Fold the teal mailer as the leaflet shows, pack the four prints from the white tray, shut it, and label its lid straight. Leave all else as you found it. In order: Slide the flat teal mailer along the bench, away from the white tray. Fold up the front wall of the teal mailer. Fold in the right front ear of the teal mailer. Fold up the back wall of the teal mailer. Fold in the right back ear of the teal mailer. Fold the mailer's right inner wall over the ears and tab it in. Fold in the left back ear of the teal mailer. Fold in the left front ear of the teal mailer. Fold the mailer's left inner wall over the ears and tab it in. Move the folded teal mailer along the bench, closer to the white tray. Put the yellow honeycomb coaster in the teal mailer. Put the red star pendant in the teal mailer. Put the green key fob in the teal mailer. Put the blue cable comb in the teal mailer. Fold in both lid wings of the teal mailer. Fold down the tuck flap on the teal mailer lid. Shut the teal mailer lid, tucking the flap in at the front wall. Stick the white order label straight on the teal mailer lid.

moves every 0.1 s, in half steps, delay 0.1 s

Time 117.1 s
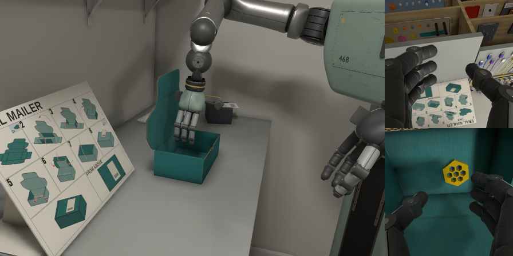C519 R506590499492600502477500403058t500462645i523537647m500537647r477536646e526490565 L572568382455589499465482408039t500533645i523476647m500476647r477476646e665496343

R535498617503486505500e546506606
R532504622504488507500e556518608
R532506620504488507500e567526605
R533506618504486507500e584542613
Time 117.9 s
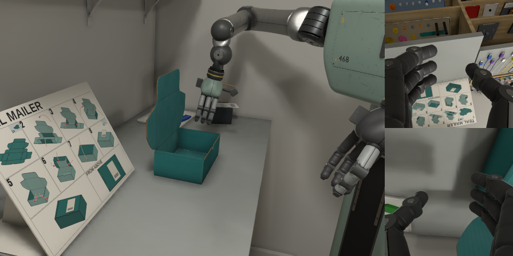C519 R517592551481598503498503400058t500462645i523537647m500537647r477536646e563506612 L572568383455589499465481408039t500533645i523476647m500476647r477476646e665496343

R444516601508478500500
R431516597507478496500
R431512597505478495500
R441504604504480493500
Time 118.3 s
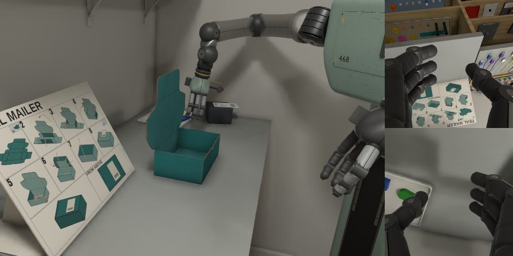C519 R502596574483598504515507401058t500462645i523537647m500537647r477536646e570510615 L572568383455589499465482408039t500533645i523476647m500476647r477476646e665496343

R454494612502482492500
R463490616500482492500
R467488615499484489500
R469486616499484489500
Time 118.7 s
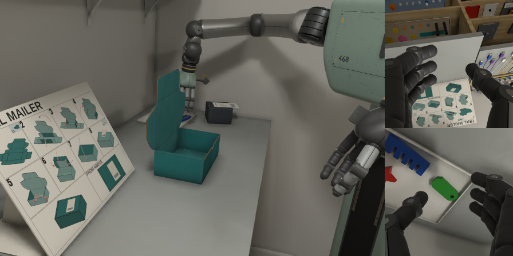C519 R493595599490600502528505404058t500462645i523537647m500537647r477536646e569509615 L572568383455589499465481408039t500533645i523476647m500476647r477476646e665496343

R469486616499486489500
R472488604501486490500
R476490591500488492500
R481490578500490492500
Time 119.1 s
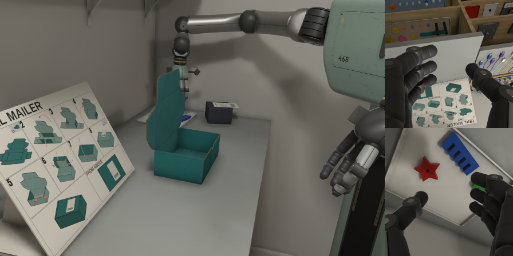C519 R487593622498600499538500408058t500462645i523537647m500537647r477536646e558505609 L572568383455589499465481408039t500533645i523476647m500476647r477476646e665496343

R490492545
hold
hold
R504504499
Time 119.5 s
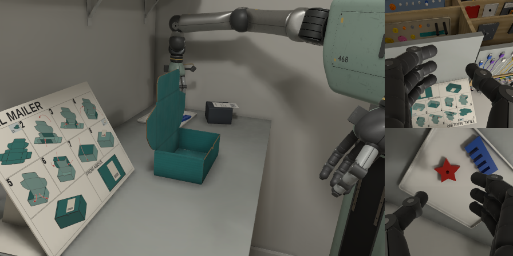C519 R485592628500600500541499409058t500462645i523537647m500537647r477536646e552505604 L572568383455589499465481408039t500533645i523476647m500476647r477476646e665496343

R497540497t500502500i500499500m500499500r500499500
R491576495t500505499i500497500m500497500r500498500
R493586496t500501500i500499500m500499500r500499500
R499574498t500505499i500497500m500497500r500497500e484520483
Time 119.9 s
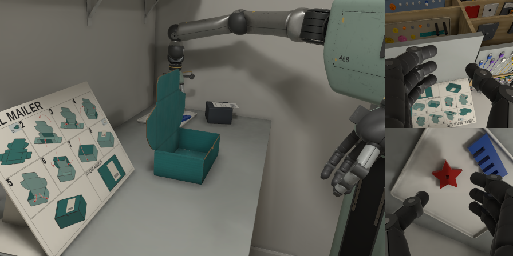C519 R483606627501600500540500409054t500464645i523536647m500536647r477535646e548509601 L572568383455589499465481408039t500533645i523476647m500476647r477476646e665496343

R502556499t500499500i500499500m500499500r500499500
R502534499
R502516499
hold
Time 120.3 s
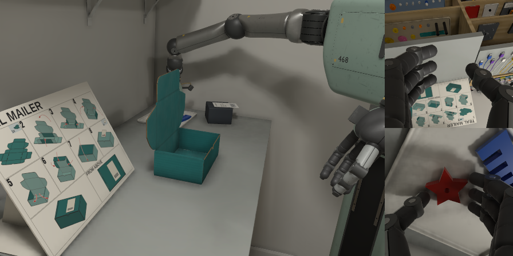C519 R484615627500600499540499409052t500464645i523534646m500534646r477534646e546512599 L572568383455589499465481408039t500533645i523476647m500476647r477476646e665496343

hold
hold
R502500501t500501500i500499500m500499500r500499500
R502498501t500505500i500495500m500495500r500495500
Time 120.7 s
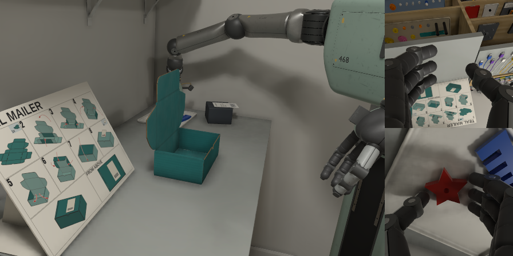C519 R484615627500600499540499409052t500464645i523534646m500534646r477534646e546512599 L572568383455589499465481408039t500533645i523476647m500476647r477476646e665496343

hold
hold
Rt500505500i500495500m500495500r500495500
Rt500505500i500495500m500495500r500495500
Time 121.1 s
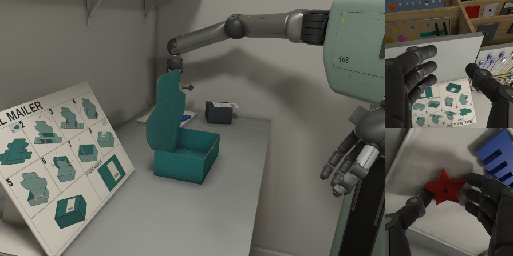C519 R483615627500600500541500409044t500468645i523530646m500530646r477529646e546512599 L572568383455589499465481408039t500533645i523476647m500476647r477476646e665496343

Rm500495500
Rt500505500i500495500m500495500r500495500
Rt500500501i500500501m500495500r500496500
Rt500499500m500495500r500496500
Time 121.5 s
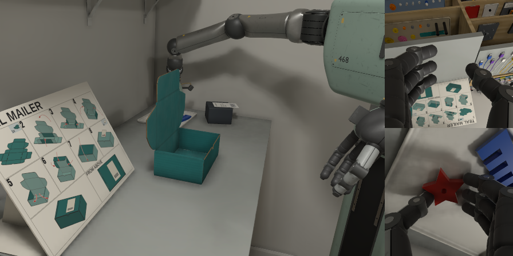C519 R483615627500600500540500409035t500471645i523527647m500524646r477524646e546512599 L572568383455589499465481408039t500533645i523476647m500476647r477476646e665496343

R502498501t500499500m500495500r500496500
Rm500496500r500496500
Rm500496500r500496500
Rm500495500r500496500
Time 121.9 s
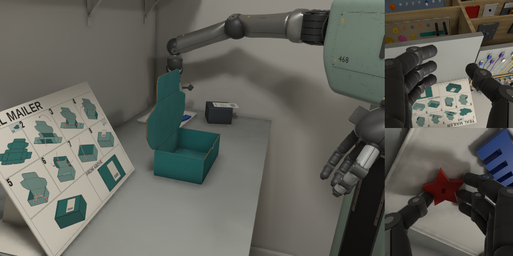C519 R483614627500600500540500409031t500470645i523527647m500519646r477519646e546512599 L572568383455589499465481408039t500533645i523476647m500476647r477476646e665496343

Ri500500499r500496500
Rm500495500r500496500
Rm500495500r500496500
Rm500501500r500496500
Rm500501500r500496500
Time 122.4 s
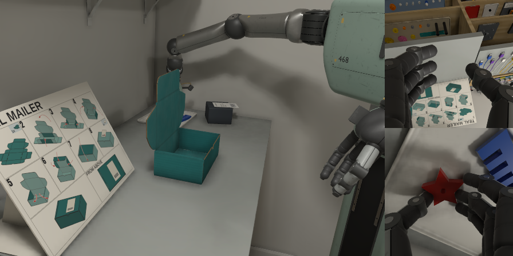C519 R483614627500600500541500409028t500469645i523527646m500515647r477514646e546512599 L572568383455589499465481408039t500533645i523476647m500476647r477476646e665496343

Rr500495501
Rr500495500
Rr500495500
Rr500494500
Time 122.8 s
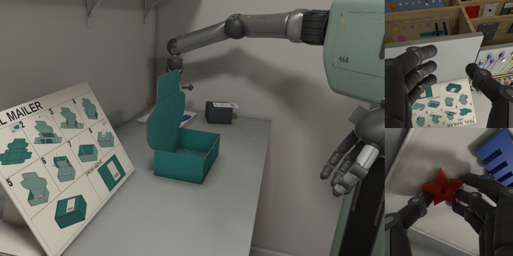C519 R483614627500600500541500409029t500469645i523527646m500516647r477509647e546512599 L572568383455589499465481408039t500533645i523476647m500476647r477476646e665496343

Rt500501500i500501501r500501500
Rt500499500i500503501m500505501r500509501
Rt500494500i500507501m500513501r500522501
Rt500491500i500509500m500515500r500526500
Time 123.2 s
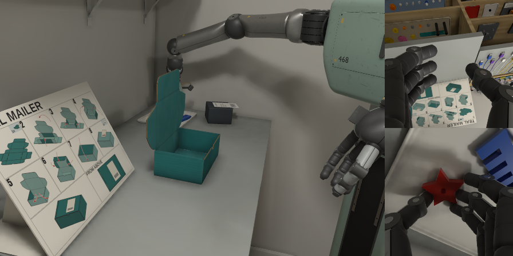C519 R483614627500600500540500409030t500469645i523529647m500517647r477511647e546512599 L572568383455589499465481408039t500533645i523476647m500476647r477476646e665496343

Ri500508500m500514500
Rm500517499r500517499
Rm500515499r500516499
Ri500502500m500513499r500508500
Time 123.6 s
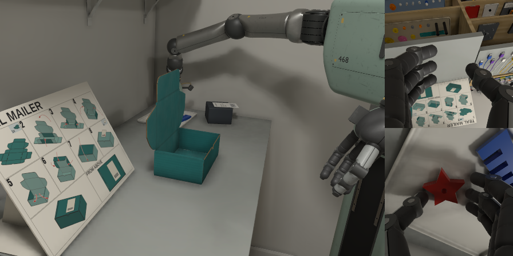C519 R483614627500600500540500409056t500462645i523536647m500535647r477535647e546512599 L572568383455589499465481408039t500533645i523476647m500476647r477476646e665496343

Rm500503500r500501500
Ri500502500m500497500r500497500
R504490499
R506454500m500496500
